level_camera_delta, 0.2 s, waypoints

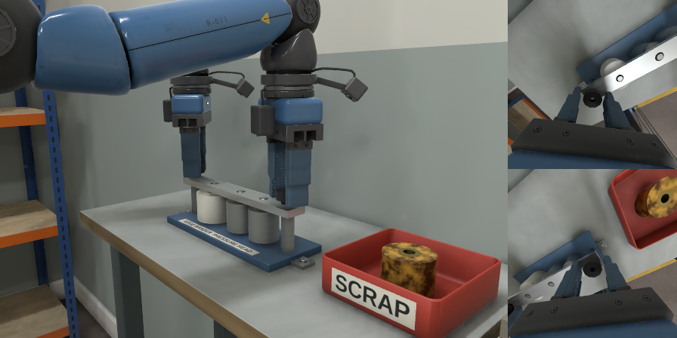R 43 147 545, 0 100 0, 35 0 -94, 42. L -102 147 716, 0 100 0, -4 0 -100, 42. Base. Camera 239, 0 21 98, 100 1 0

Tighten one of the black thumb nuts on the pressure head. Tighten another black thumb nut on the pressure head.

R500500500500501500500 L500500500500501500500 B500500500
